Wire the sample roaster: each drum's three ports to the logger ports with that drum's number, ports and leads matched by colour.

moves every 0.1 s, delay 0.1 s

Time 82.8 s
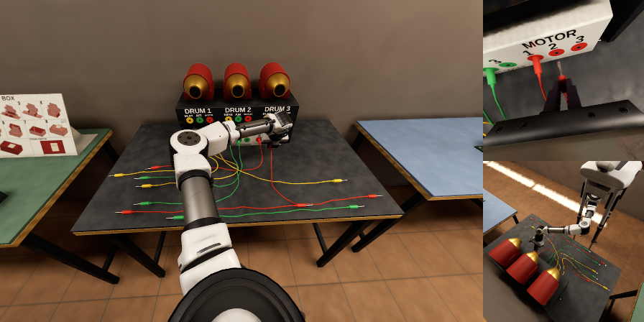C544 R535635418497587549600500506013e468572331 E496544

hold
hold
R499500504501500500500
R499500508502501500500
R499500510
R499500510
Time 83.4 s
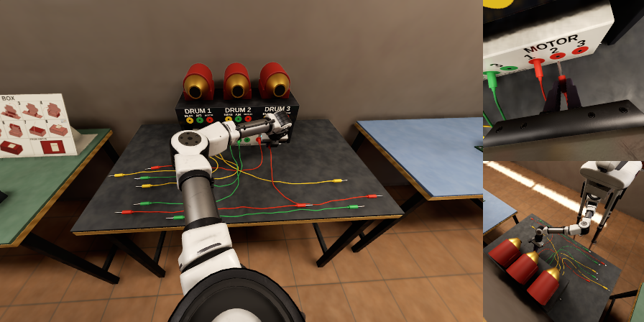C544 R535635420497586551600500505013e469572331 E496544

R499500511
R499500512501500500500
R499500514
R499500516
R499499518
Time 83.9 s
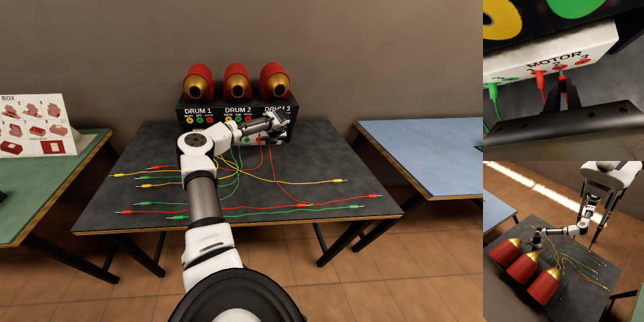C544 R535635426497586551600500505013e472574333 E496544

R499499519e513500504
R499499518
hold
R500499504
R500499499
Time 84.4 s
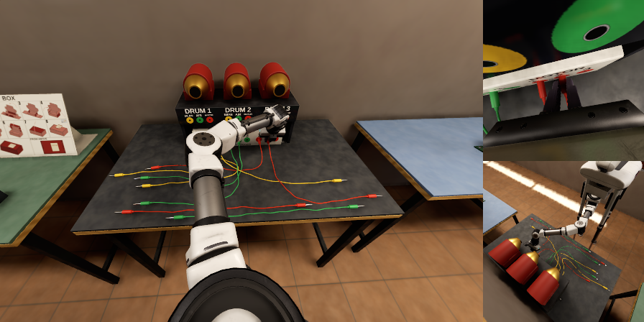C544 R534635430497587549600501505013e476574334 E496544

R500499498
hold
hold
R500499499500500500514
hold
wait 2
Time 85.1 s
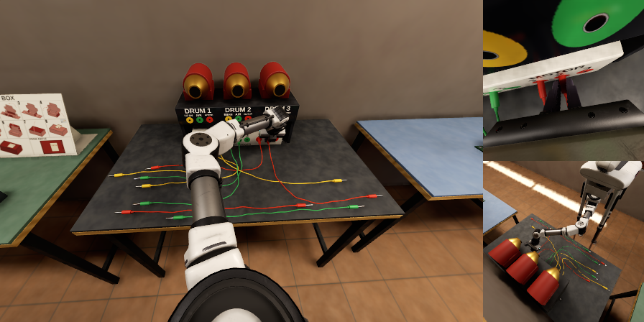C544 R534635430497586552600500505013e475574333 E496544

hold
hold
R500499498
R501491490500503500500
R502482481500506500500
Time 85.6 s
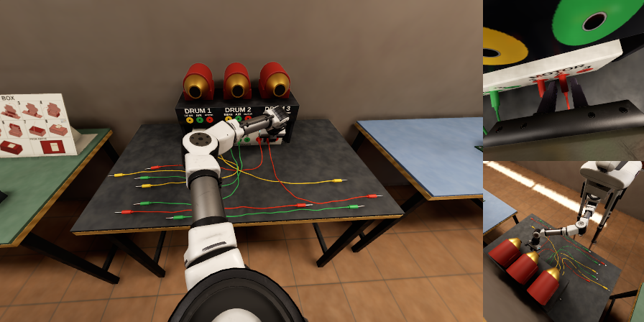C544 R534635429497586552600500505027e474574333 E496544

R503479470499512500500
R505481463499517500500e469485486
R505486461499519500500e468487484
R505488460499520500500e470491484
R505492460499520500500e472494484
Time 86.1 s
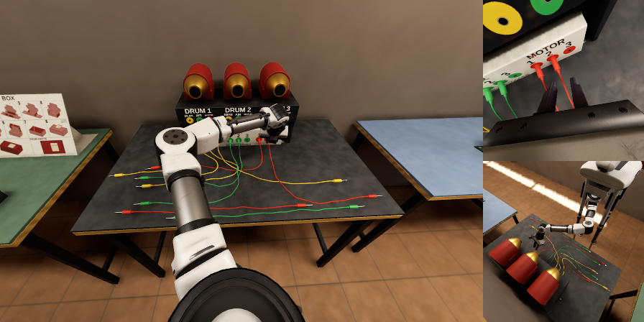C544 R536626414509586551598500483027e461568328 E496544

R505495459499521500500
R506497459499521499500
R506499459499520499500e476502484
R506501458499520499500e479502485
R506502457499520500500e481505486
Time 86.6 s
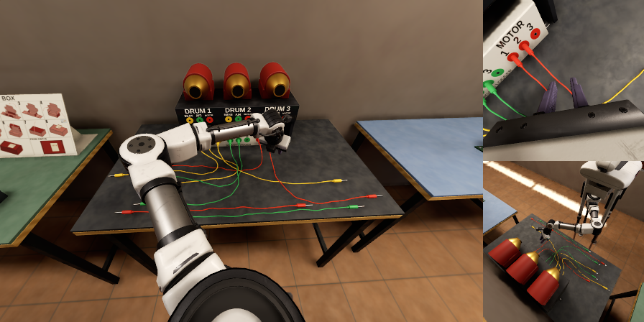C544 R539623393526586544586500449027e448567319 E496544

R506503458499520500500e481507486
R505503458499520500500e484506487
R505503458500521500500e483505486
R505503457500521500500e487506488
R505504457499520500500e488507489
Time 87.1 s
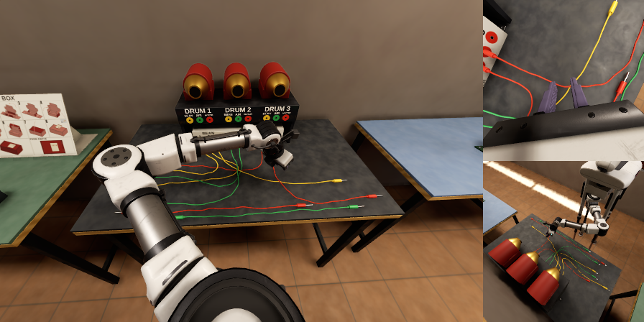C544 R542624371539586532562500421027e438569312 E496544

R505504457499520500500e489509490
R505504458499520500500e491510492
R505504460499520500500e492509493
R506506463499520500500e495509496
R507509467499519500500e497512499
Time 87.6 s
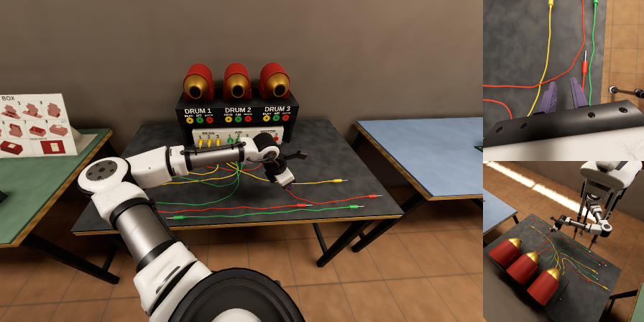C544 R545626349548587515530500405027e433573307 E496544

R507511477499516500500e502511503
R507512486500512500500
R505508495500507500500
R503503498
hold
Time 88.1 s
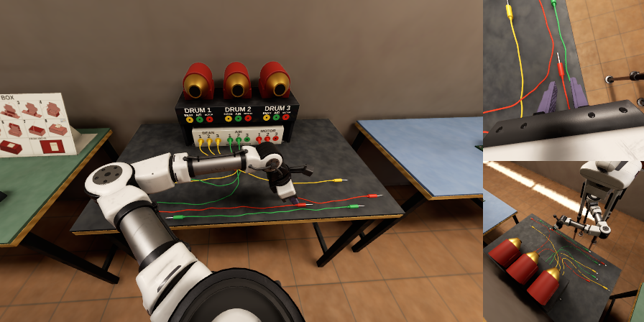C544 R548631339550587503505500400027e433577308 E496544

R500501500
hold
hold
R505505501
R510511503
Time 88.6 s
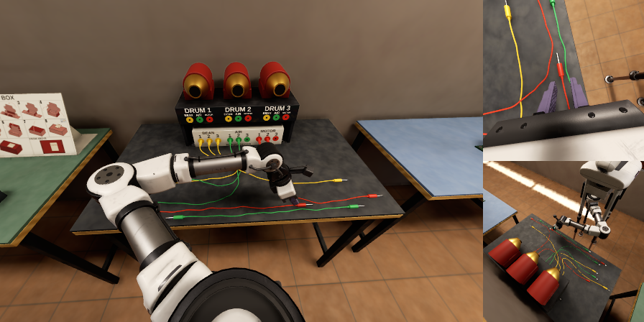C544 R548631339550587502505500400027e434578308 E496544

R513516503
R513518503
R513517502
R511515502e511506509
R508512501e507504506
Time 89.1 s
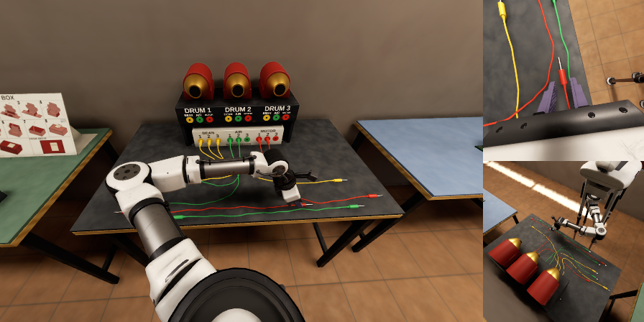C544 R555639340550587502505500400027e439582313 E496544

R506510500e504504504
R504507500e504504503
R502503501e503501502
Re502500501
R500501500
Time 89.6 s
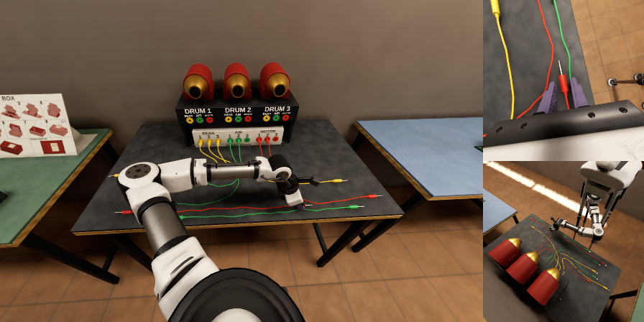C544 R558644340550587502505500400027e441584315 E496544

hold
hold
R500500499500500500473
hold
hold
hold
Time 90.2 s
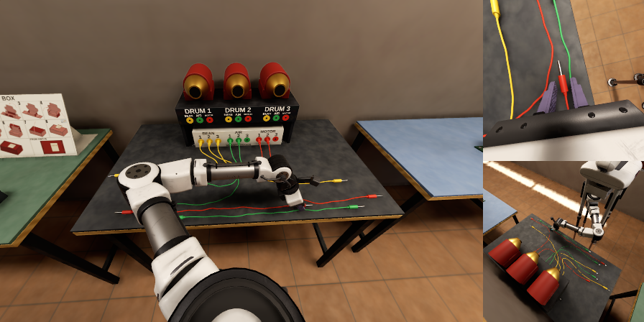C544 R558644340550587502505500400023e441584315 E496544

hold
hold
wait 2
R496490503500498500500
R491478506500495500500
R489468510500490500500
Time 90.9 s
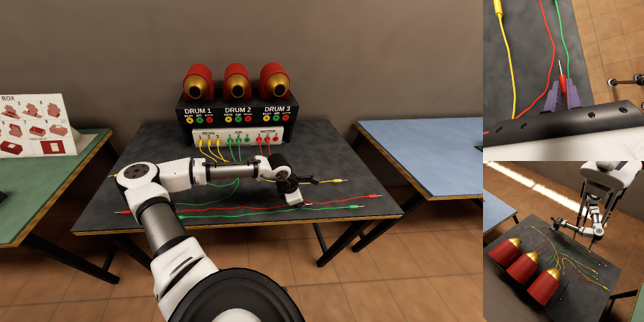C544 R556642341550587503507500400012e441584315 E496544

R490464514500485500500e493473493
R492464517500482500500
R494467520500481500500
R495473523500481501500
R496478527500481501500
